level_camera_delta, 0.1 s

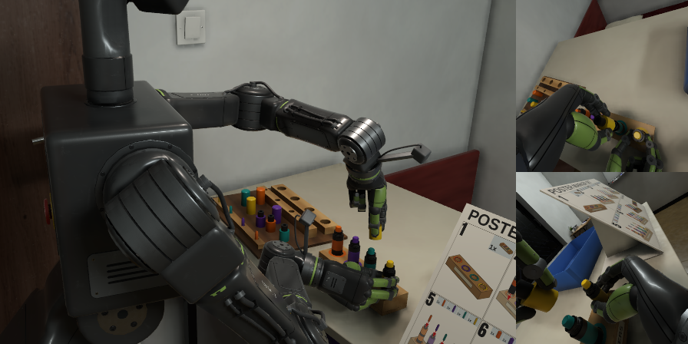R 264 583 938, 84 27 46, 48 0 -88, 17, tips 15 30 124, 23 62 126, 6 62 125, -10 40 59, -21 40 53. L 244 491 985, 8 99 -13, -28 -11 -96, 17, tips 15 -30 124, 24 -62 126, 6 -63 125, -10 -43 56, -22 -42 51. Base. Camera 1405, 1 36 93, 100 -2 0

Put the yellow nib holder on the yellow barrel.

R500500500500500500485t503530488i498483494m500485493r500501499l500500499 L520512469499499499486t502482495i498509497m500508497r500501500l501500501 B500500500
